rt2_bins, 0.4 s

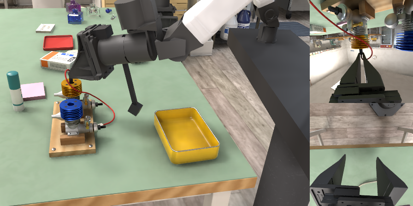R 397 -295 59, 0 4 -100, -6 100 4, 75. L 647 166 113, 91 -32 -26, 32 95 -2, 7. Camera 505 824 435, -5 -86 -51, -100 3 4

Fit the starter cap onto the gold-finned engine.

0 128 128 128 128 128 128 0 128 128 122 128 127 128 255
